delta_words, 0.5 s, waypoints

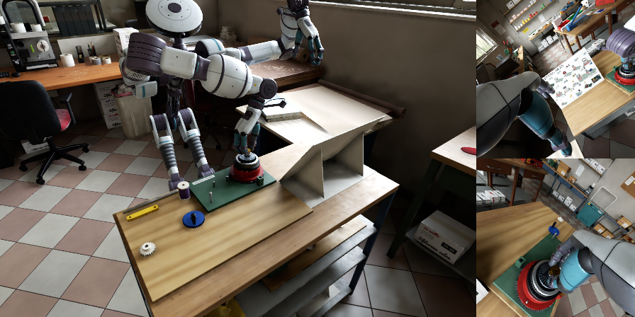R 37 595 945, 1 100 -1, -69 0 -72, 21, tips 22 35 153, 35 76 155, 9 76 155. L 306 323 1308, 0 100 0, -49 0 87, 119, tips 21 14 152, 30 -130 154, 6 -130 154. Base. Camera 746, 0 56 83, 100 0 0

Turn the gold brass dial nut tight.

R up 1 away 1 tipnear 1 ccw 51 open 12t500496500i499510499m500508500 L left 1 away 1
